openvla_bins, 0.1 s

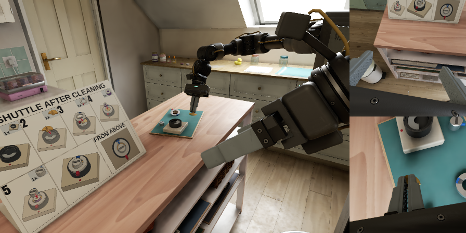R 87 -33 1032, -21 96 -16, -91 -14 40, 4. L 80 36 299, -66 46 59, 59 -18 79, 110. Base. Camera 1318, -5 -91 -42

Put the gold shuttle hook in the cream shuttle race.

125 127 124 129 141 133 0 128 128 128 128 128 128 255 128 128 128
